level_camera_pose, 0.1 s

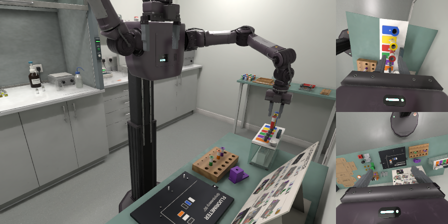R -19 53 679, 0 100 0, 74 0 68, 110. L 545 396 946, 1 100 0, 80 -1 -61, 33. Base. Camera 639, 1 38 92, 100 -2 0
R495513420500600500574500568110 L636599487501600500580499439033 B500500500

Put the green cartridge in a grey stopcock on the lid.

L632594485501600500580499439033
